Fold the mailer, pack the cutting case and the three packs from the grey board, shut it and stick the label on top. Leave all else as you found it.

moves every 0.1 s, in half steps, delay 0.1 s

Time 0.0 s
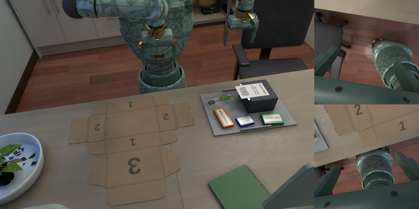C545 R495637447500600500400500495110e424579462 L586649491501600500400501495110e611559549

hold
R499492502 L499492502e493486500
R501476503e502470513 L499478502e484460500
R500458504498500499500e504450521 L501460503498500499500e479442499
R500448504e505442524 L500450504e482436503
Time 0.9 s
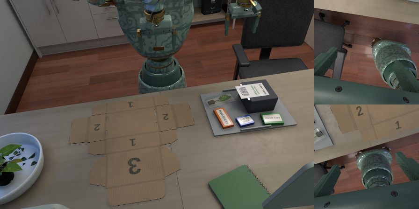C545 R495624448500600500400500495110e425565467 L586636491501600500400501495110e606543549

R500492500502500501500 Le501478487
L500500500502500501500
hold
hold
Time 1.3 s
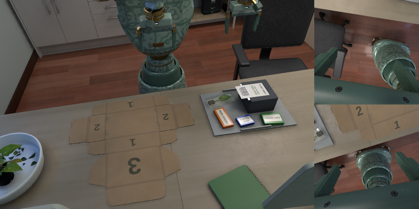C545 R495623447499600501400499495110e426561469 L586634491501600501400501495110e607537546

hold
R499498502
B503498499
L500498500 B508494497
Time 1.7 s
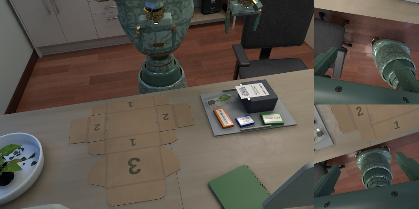C545 R495622447500600500400500495110e426560469 L586634491501600500400501495110e607538546

B513490496
B517488495
B520485494
B523483493
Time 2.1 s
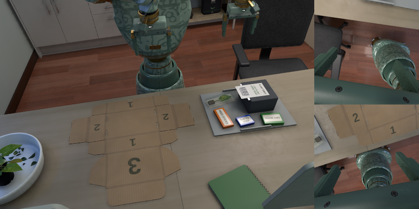C545 R489622441500600500400500496110e422561464 L581634483501600500400501496110e603538540

B524482492
B525482492
B524483492
B522484493
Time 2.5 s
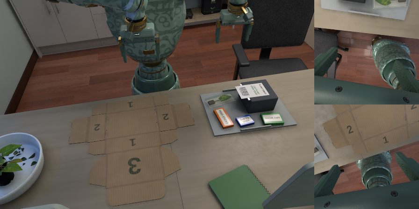C545 R479622430500600500400500498110e412560455 L572634470501600500400501499110e595538527

B519486493
B516489495
B512492496
B507495498
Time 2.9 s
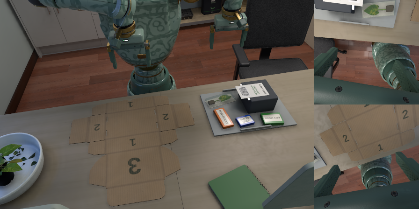C545 R471622422500600500400500500110e404560448 L564634461501600500400501500110e589538516

hold
hold
hold
hold
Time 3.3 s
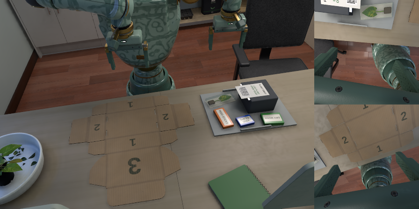C545 R471622422500600500400500500110e403560447 L564634460501600500400501501110e587538514

hold
hold
R504498505501502498500
R511500508504506493500
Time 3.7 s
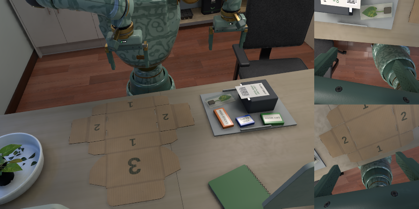C545 R471622421500600500400500501110e403560447 L564634460501600500400501501110e588538514

R519502512506510488500e494504499
R527502518511516483500e494504499
R539500525516522477500e495508497
R548498529519526472500e487516495
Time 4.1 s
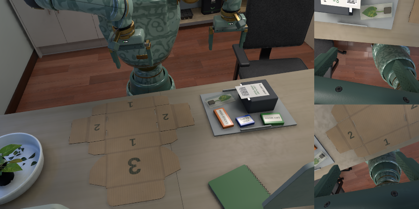C545 R476623425510599506401509510110e402561446 L564634460501600500400501501110e588537514

R556490531525534466500e487516495
R563480535533540463500e484516496
R569472536541546460500e481520493
R573458533549554458500e480522494
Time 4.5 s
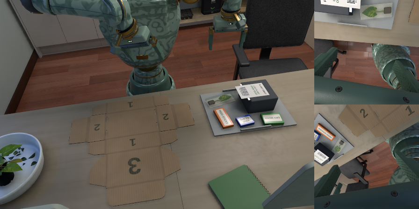C545 R488620431537591520412527540110e400565445 L564634460501600500400501501110e587538514

R574444527560560459500e478526495
R573430516570566457500e478528495
R567418501580570458500e475530496
R557408482592574458500e470532498
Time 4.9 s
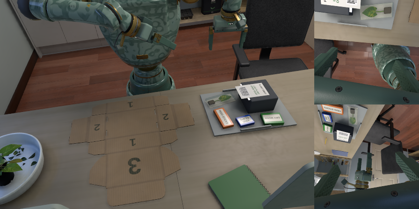C545 R504608436573562529450519584110e396569444 L564634460501600500400501501110e588537514

R544406460601576458500e472536497
R527410435611574461500e474534498
R508420416619572463500
R490440398626572462500
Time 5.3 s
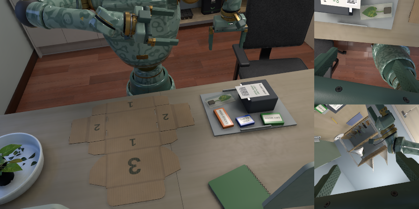C545 R512589426597520512498454589110e391575444 L564634460501600500400501501110e588538514

R470464385629570461500
R452494380631568460500
R437524384631568460500
R426554396630568462500
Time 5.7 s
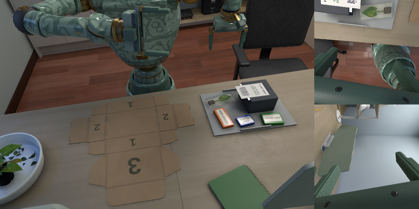C545 R505583402595501468504401510110e385582444 L564634460501600500400501501110e587538514

R416582414628566463500e476530508
R411602438623566467500e475528509
R409614462614566472500e477530509
R403626483609568478500e477530509
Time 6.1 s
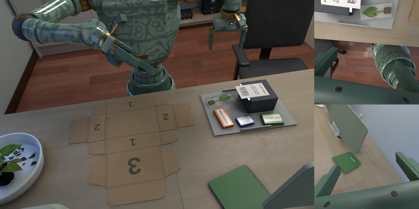C545 R487602385573526437465435433110e380589446 L564634460501600500400501501110e588537514

R393634498599568484500e473526513
R377642515590568495500e467526516
R368642528581566504500e465524520
R368634542570560512500e467524521
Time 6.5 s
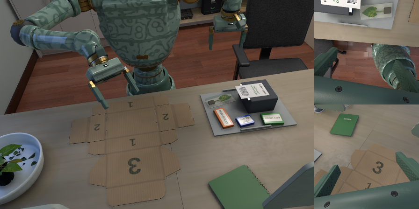C545 R464631386545566439426490434110e374595449 L564634460501600500400501501110e588538514

R376618552562554514500e468520522
R390598560554546517500e472518519
R403580560545540517500e477516518
R419562557539534516500e480512517
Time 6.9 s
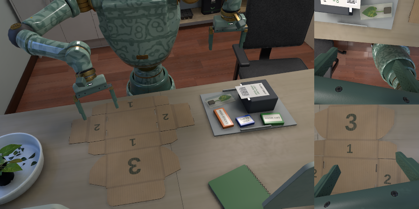C545 R439654397518591462406504465110e367600453 L564634460501600500400501501110e588538514

R435546552532528512500e484510514
R449534541524520510500e488508510
R464524531518514509500e492506507
R479512518511508506500
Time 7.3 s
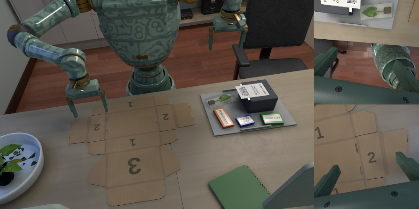C545 R426664407505598480401501484110e363603457 L564634460501600500400501501110e588538514

R491504509
hold
hold
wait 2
L503500499499496502500
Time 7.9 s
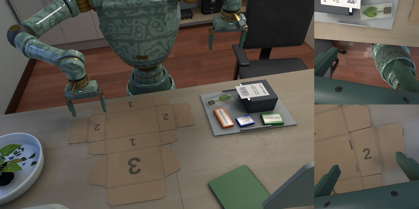C545 R424665408503598483401500486110e362603457 L564634460501600500400501501110e588537514

L506504497497492505500e519518512
L509506496495486509500e531534518
L512510495494482511500e536546521
L511516492495480513500e541554521
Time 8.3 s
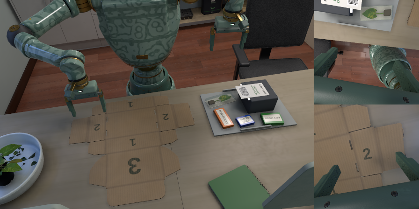C545 R424665408503598483401500486110e362603457 L565635459497600499400497495110e591541516

L509522487496478516500e545566521
L504528484497476519500e548578516
L496536482498476521500e548592512
L486544479500476522500e546606502
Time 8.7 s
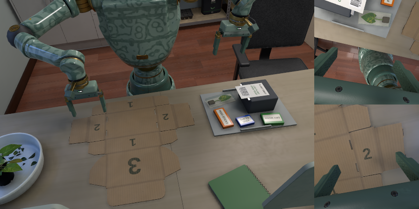C545 R424665408503598483401500486110e362603457 L567640456486599494404485479110e601555520

L474550473501480523500e540616487
L459554467504484522500e530618468
L441556462508488520500e519616447
L426554459507494517500
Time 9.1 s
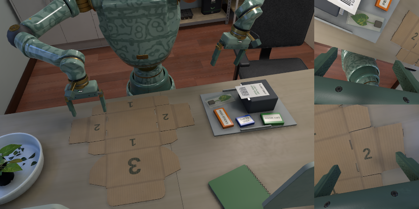C545 R424665408503598483401500486110e362603457 L561651451470595492412469464110e609580517

L413548455507498513500e493604418
L404542455507504508500e478594403
L395534454506508501500e465572389
L393530458505512496500e453554383
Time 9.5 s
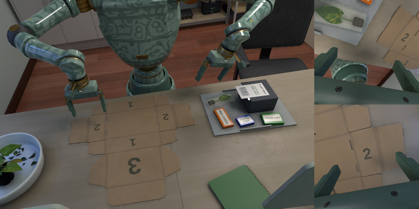C545 R424665408503598482401500486110e362603457 L543662441461592498416463460110e608602500

L395518459501514489500e444532383
L402512463498514483500e432514383
L409506466493514478500e428498392
L422502468490514477500e427486403
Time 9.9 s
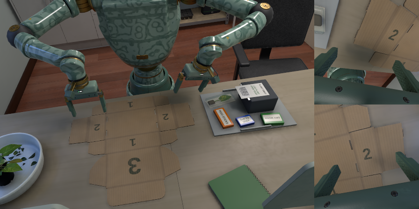C545 R424665408502598483401500486110e362603457 L521667432468595503410471468110e596610474

L433498469486514475500e427476415
L443494470483512476500e429470429
L454490471482510477500e433464442
L464490474484508478500e441464453
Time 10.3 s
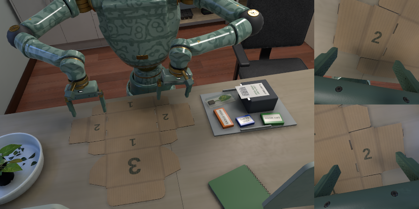C545 R424665408502598483401500486110e362603457 L505667425486599497403486480110e579606455

L473492479485506481500e447472463
L481490481485506485500e459474474
L487490486489504490500e473478483
L492494494494502495500e485484490
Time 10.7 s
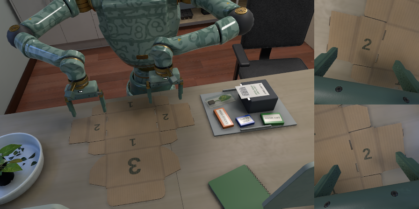C545 R424665408503598483401500486110e362603457 L499665419500599486401498486110e568599447

Le493496496
hold
L500498500500500500500
hold
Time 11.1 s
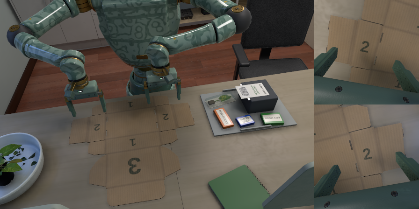C545 R424665408503598483401500486110e362603457 L498664418502598483401500487110e566597446

hold
E487498
E463494
E441491
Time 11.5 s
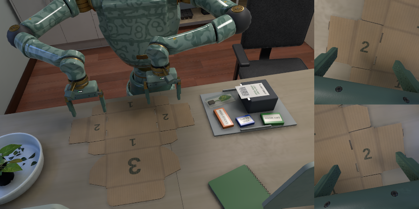C545 R424665408503598483401500486110e362603457 L498664418502599483401500487110e566597446

E436490
E453493
hold
hold
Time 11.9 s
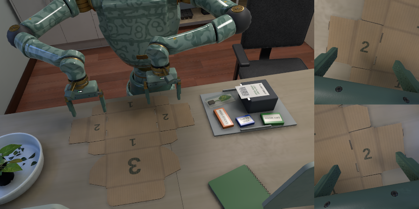C545 R424665408503598483401500486110e362603457 L498664418502599483401500487110e566597446

hold
hold
hold
hold
R488516469506500501460 L466516497500500500484
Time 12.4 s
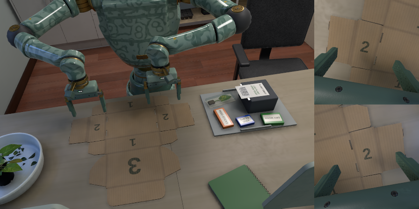C545 R424665408503598483401500486110e362603457 L498664418502599483401500487110e566597446

R478534436510500502460 L433532491
R471546421512500502460 L417546485
R473550423512500500460 L419550486
R477550432510502500460 L428552492
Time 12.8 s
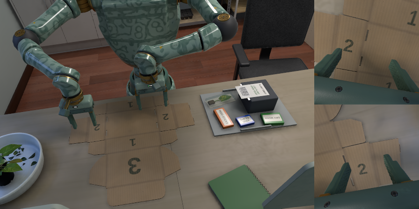C545 R419673395501600490401500486051e368606454 L484672416503599483401500486094e554601442

R481554443508502502464 L440554492
R486552456507500504500 L456554493
R492550470506500501500 L470550496
R495544483504500501500 L482544498
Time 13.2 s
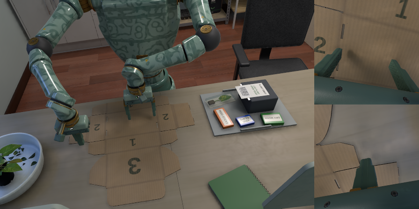C545 R416684384500600498401500487000e381612448 L473684414503599483401501487094e540609440

R498536491504500501500 L490534500
R501520496 L496518499
hold
hold
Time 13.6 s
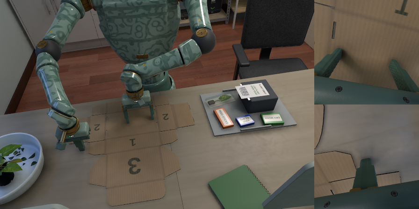C545 R415689382500600500401500487000e388616447 L471688414503598482401501487095e536613441

R518508502 L498516502
R532504502 L498518502
R534494503501498494500
R518480502502498488500
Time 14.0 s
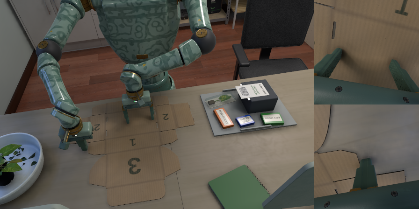C545 R419689383500600500401500487000e389616446 L471688414503598483401501487095e537613441

R514468501502500482500
R522466502502500480500
R532464502503500486500
R546464505
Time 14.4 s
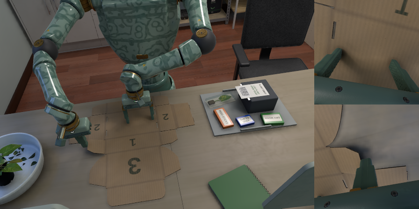C545 R420683383510600502401510487000e386614447 L471688414503598483401501487095e537613441

R566468507500498500500
R582478510499498504500
R580494510499500506500
R568504508499502506500
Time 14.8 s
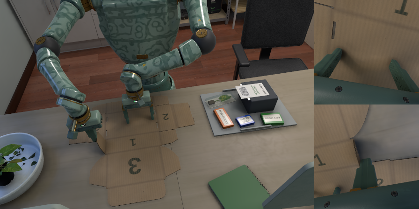C545 R433676384507600501401508486000e390611445 L471688414503598483401501486095e537613441

R560522508499500504500 L500518500
R550536506
R536546505
R524548503500500500500e529516500
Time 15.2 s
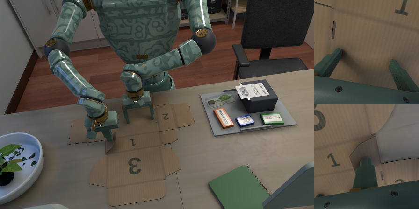C545 R445681386505600501401505487000e399613443 L471688414503598483401501486095e536613441

R512538500
hold
R490476498
R479440502
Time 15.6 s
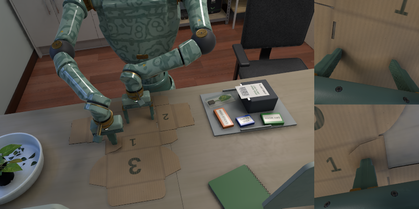C545 R447686387505600501401505487000e403615443 L471688414503598483401501486095e537614441

R465414511500500502500
R456414526
R442440545502500502500
R432468564
